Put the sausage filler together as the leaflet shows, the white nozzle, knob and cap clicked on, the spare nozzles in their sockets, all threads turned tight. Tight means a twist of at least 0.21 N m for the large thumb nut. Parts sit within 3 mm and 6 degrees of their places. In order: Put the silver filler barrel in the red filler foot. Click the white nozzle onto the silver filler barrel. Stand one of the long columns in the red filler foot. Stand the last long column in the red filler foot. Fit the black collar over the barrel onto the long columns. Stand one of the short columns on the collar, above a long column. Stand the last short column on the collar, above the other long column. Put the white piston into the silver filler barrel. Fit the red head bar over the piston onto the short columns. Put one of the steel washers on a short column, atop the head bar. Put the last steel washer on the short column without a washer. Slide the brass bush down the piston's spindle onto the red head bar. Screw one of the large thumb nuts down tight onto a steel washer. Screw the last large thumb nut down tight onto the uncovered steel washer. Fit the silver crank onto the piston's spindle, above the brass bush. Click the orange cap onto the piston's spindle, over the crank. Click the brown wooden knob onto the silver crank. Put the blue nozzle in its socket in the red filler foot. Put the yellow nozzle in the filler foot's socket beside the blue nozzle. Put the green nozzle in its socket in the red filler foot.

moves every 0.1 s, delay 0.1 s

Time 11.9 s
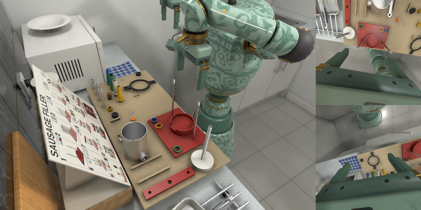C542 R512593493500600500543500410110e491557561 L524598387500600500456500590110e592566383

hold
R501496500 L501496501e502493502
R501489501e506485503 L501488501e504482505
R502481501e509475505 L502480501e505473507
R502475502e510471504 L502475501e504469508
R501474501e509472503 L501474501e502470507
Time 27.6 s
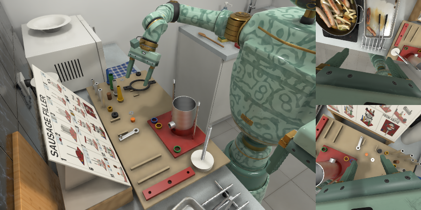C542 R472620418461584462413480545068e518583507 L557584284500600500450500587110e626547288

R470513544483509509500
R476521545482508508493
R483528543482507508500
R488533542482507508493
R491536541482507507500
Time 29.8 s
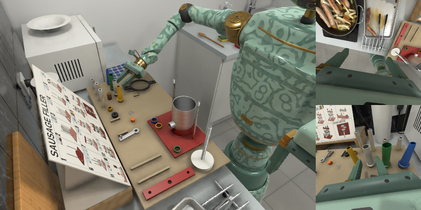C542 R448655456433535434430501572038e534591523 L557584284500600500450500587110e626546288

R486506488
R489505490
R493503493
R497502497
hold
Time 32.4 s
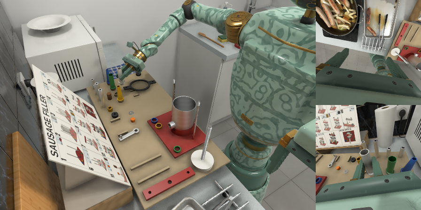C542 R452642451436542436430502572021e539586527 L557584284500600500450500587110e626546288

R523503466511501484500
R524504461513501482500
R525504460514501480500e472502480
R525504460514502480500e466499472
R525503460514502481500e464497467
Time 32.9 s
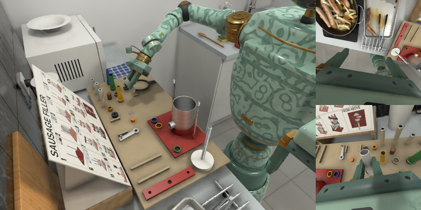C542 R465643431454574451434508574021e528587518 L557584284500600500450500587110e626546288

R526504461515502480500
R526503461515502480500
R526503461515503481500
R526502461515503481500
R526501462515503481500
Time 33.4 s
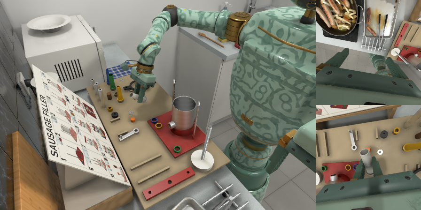C542 R479645409483596476440509580021e509584492 L557584284500600500450500587110e626546288

R526500462515502482500
R527500462515502482500
R526500462515503483500
R524499463515503484500
R522500466514502485500
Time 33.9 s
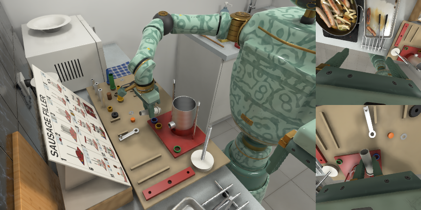C542 R491645391512599502446505584021e503581464 L557584284500600500450500587110e626546288

R515504471511501488500
R507510476508501491500
R496518482504501495500
R489525488502501498500
R492525496
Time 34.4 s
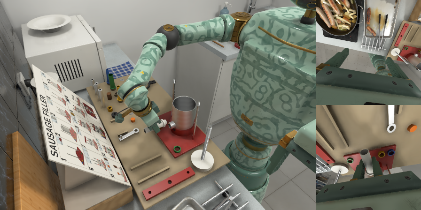C542 R496651377530594518449500586021e507584436 L557584284500600500450500587110e626546288

R499519501
R507511506
R512505509
R509501507
R504500503
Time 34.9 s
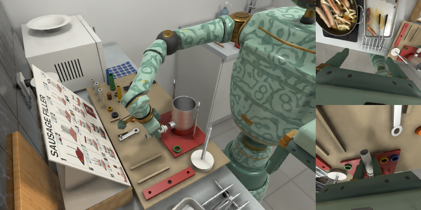C542 R498658379529594518449500586021e507589436 L557584284500600500450500587110e626546288

hold
hold
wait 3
R501500501
R502500501
R503500502
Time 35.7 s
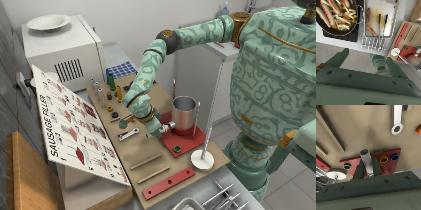C542 R498658379529594518449500586021e507589436 L557584284500600500450500587110e626546288

R504500503
R504500503
R503499502500500499500
R504499502
R504500502
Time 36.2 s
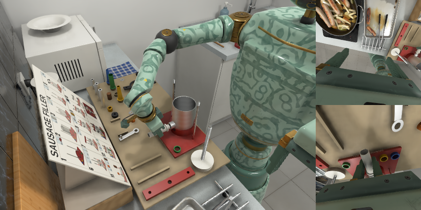C542 R500659380530594518449500586021e506589438 L557584284500600500450500587110e626546288

R504500502
R504499502
R504499503
R504500503
R505500503
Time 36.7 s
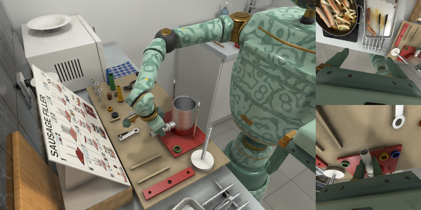C542 R501659381530594518449500586021e506589440 L556584284500600500450500587110e626546288

R506500503
R505500503
hold
R504500502
hold
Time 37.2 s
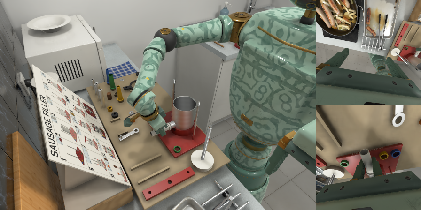C542 R502658382529594517449500586021e505589441 L556584283500600500450500587110e626546288

hold
R505500503
R506500503
R507500504
R508500504
hold
R505500503
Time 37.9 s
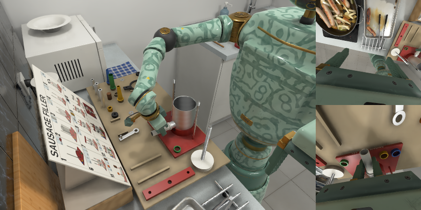C542 R503658382529594517449500586021e505589442 L556584283500600500450500587110e626546288

hold
hold
hold
R502500501
R500500500
R498500499
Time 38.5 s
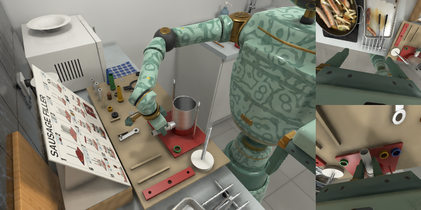C542 R503659382530594518449500586021e505589442 L556584283500600500450500587110e626546288

R497500498
R497499498
hold
R499499499500500501500
hold
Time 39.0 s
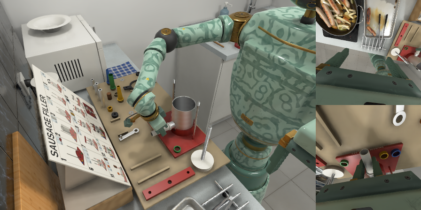C542 R502659382530594518449500586021e506589440 L557584284500600500450500587110e626546288

hold
R500499500
R502499501500500500517
hold
hold
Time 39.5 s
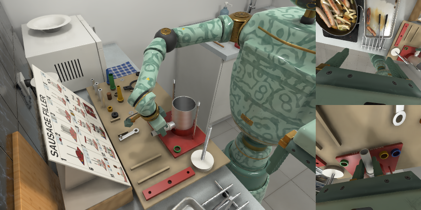C542 R503659382530594518448500586038e505589441 L556584284500600500450500587110e626546288

hold
hold
hold
R497490499
R495480497
R495474497500500501500
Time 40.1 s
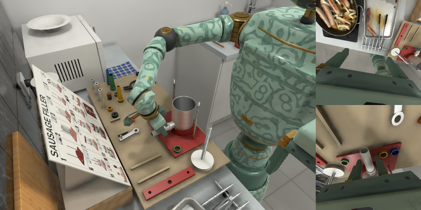C542 R502654381530594518448500586038e505586440 L557584284500600500450500587110e626546288

R495476500
R490483507500502504500
R483491514500504508500
R473495523499506513500
R464496530498508517497
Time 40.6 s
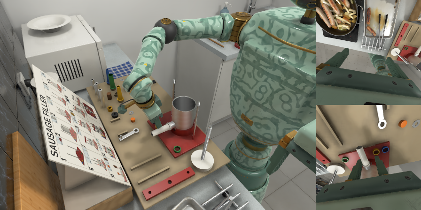C542 R493647386519597516453494588038e504580447 L557584284500600500450500587110e626546288

R458495534498510519500
R457495535497510520500
R456494536496510521500
R456493536496510521500
R456493536495510520500
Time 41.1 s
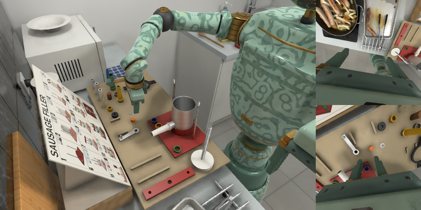C542 R472644403488599510472488595035e503577464 L557584284500600501450500587110e626546288

R456493536494510520500
R457493536493510520500
R458493535493510519497
R462493532493509518500
R467494527494507515500
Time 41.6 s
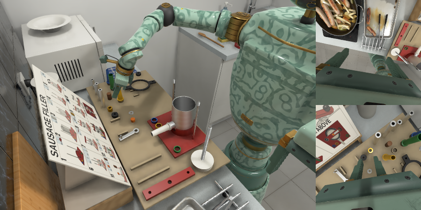C542 R448641422456590503494494600032e506579483 L557584284500600500450500587110e626546288

R476495520495505511500
R483497513496503508500
R489502507498501505500
R492507503
R496506500
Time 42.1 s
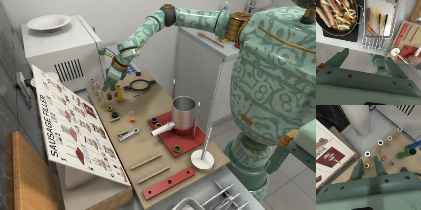C542 R437640430442582500501501600032e509583490 L557584284500600500450500587110e626546288

hold
R500500500
hold
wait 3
R496506501
R491512501
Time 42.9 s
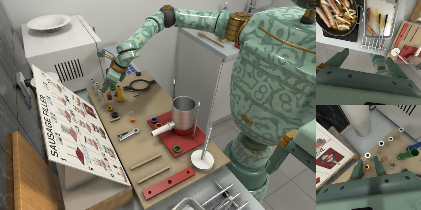C542 R436641430442582500501501600032e508583490 L557584284500600500450500587110e626546288

R489516500
R488516500
R490513501
R494509500
R498504500
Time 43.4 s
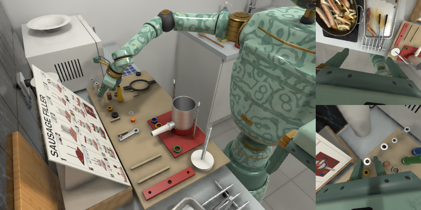C542 R431650430443582500501501600032e507587485 L556584284500600500450500587110e626546288

hold
hold
R500499500500500500468
hold
hold
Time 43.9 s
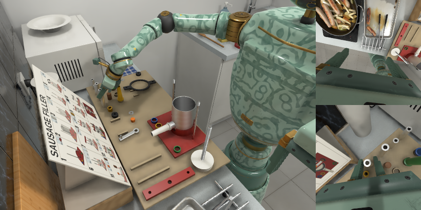C542 R430650430443582500501501600016e507588485 L557584284500600500450500587110e626546288

hold
R501498501
R501493501
R501488500
R500489500
R500493500
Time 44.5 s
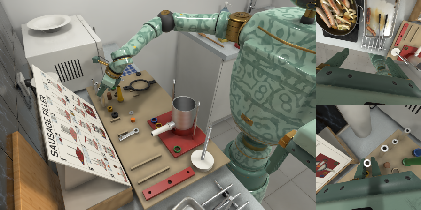C542 R430647430442582500501501600016e507586486 L557584284500600500450500587110e626546288

hold
hold
hold
R502488500
R504478499
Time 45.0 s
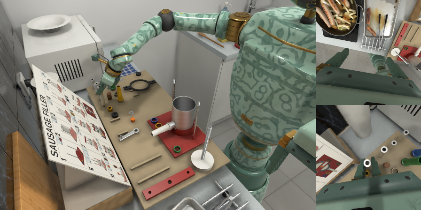C542 R430645430442582500501501600016e507585486 L556584284500600500450500587110e626546288

R512474494500501500500
R522477489500502500500
R535477482500503500500e501484501
R545477476500503499500e500482497
R551476473500504499500e499481493
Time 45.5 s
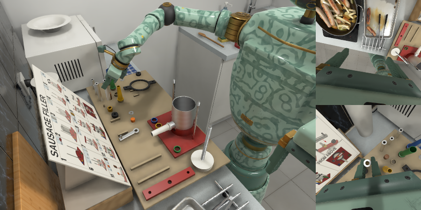C542 R444632422442582502504501600016e508578487 L557584284500600500450500587110e626547288

R554476472500504499500e498481486
R555476472501504499500e497480481
R554476473501504499500e497478476
R554476472500504499500e498476473
R554475472500504499500
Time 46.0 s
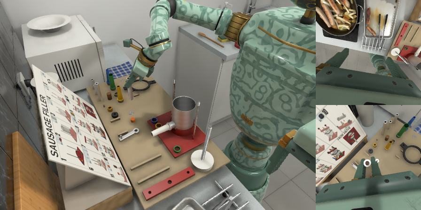C542 R473619408443582506511501599016e507566478 L556584284500600500450500587110e626546288

R554476472501504500500
R554475472500504500500
R554475472500504499500
R554476472500504499500
R554476472500504500500
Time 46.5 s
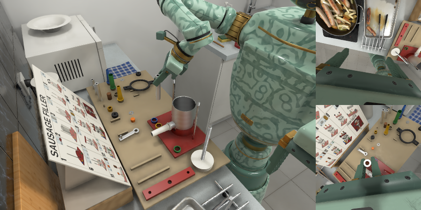C542 R499607395443582509518501598016e508556462 L557584284500600500450500587110e626546288

R553476473500504500500
R549478475500503499500
R542481479500503499500e523478465
R531486485e520482475
R521491490500501500500
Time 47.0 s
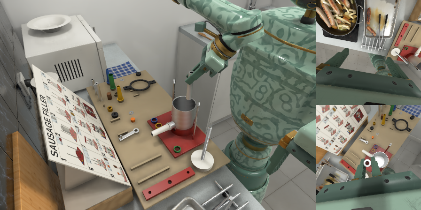C542 R526595381444582513524501597016e520541437 L557584284500600500450500587110e626546288

R510495495
R504498498
hold
hold
hold
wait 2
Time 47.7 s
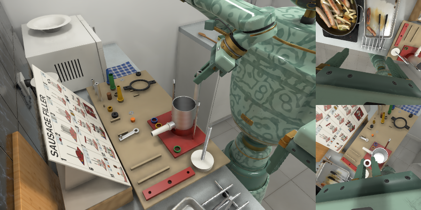C542 R528594380444582513524501597016e521540435 L557584284500600500450500587110e626546288

R501500500
R503501500
R505501499
R506502499
R505502499
R504503499
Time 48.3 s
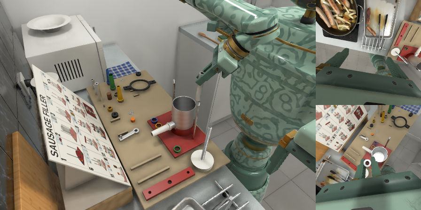C542 R530595379444582513524501597016e522541434 L557584284500600500450500587110e626546288

R503504500
R502505500
R501505500
R500505501
R500505501
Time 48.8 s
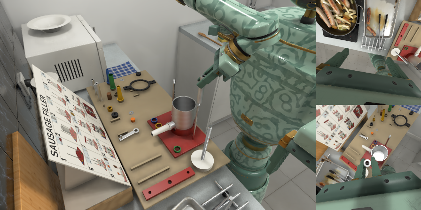C542 R531598379444582513524501597016e521542432 L557584284500600500450500587110e626546288

R500505500
R500505500
R501505500
R501504501
R500504501
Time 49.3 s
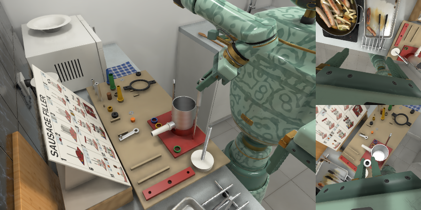C542 R531601379444582513524501597016e520544431 L557584284500600500450500587110e626546288

R500504501
hold
hold
hold
R501511500
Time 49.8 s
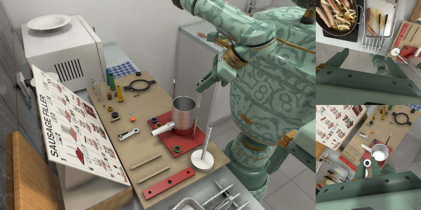C542 R531602379444582513524501597016e520545431 L557584284500600500450500587110e626546288

R500523500
R500532500
R500536500
R500539500
R500539500
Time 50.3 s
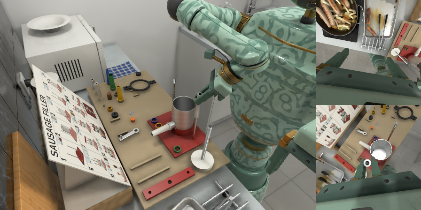C542 R531619379444582513524501597016e516556427 L557584284500600500450500587110e626546288

R500539500e497522490
R500539501e499520490
R500538500e498524491
R500536500e497524491
R500529501e501517492
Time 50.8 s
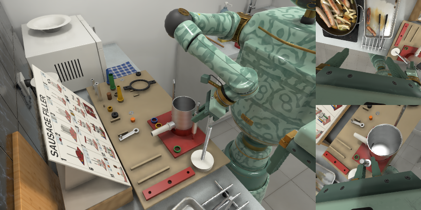C542 R531638379444582513524501597016e515566422 L557584284500600500450500587110e626547288

R500521500e502509494
R500513500e502503496
R500506500e501502498
hold
hold
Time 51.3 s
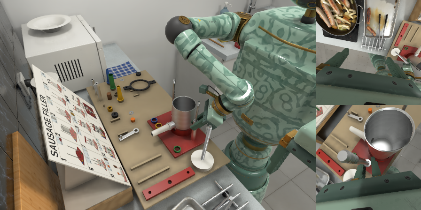C542 R531647379444582513524501597016e515571420 L557584284500600500450500587110e626547288

hold
hold
R500499500500501500510
hold
hold
hold
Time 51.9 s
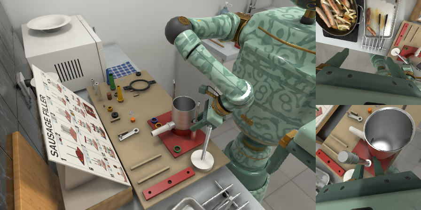C542 R531647379444582513525501597026e515571420 L557584284500600500450500587110e626547288

hold
hold
R506491499
R512482498
R516477497
R519473496
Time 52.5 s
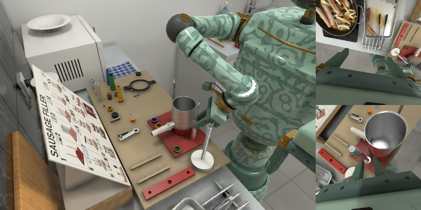C542 R535640378444582513525501597026e518567418 L557584284500600500450500587110e626547288

R521464495500499500500
R521454496500498500500
R512446500500496499500
R500443506501495499500
R485445512501493499500
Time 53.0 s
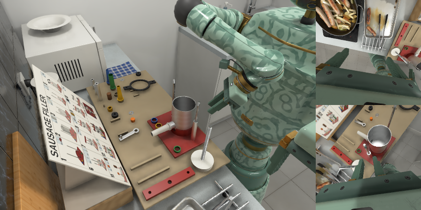C542 R543615378444582511519500598026e523550421 L557584283500600500450500587110e626547288

R474452517500492498500
R463465523500492498500
R456479527500492499500
R451490530500491500500
R448497533500491500503
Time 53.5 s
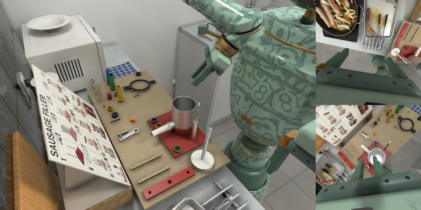C542 R522599389446584502504500600026e516542451 L557584284500600500450500587110e626547288

R446500534500492500500
R446502534500492500500
R447505533500492500500
R447509533500491500500
R447514533500491501500
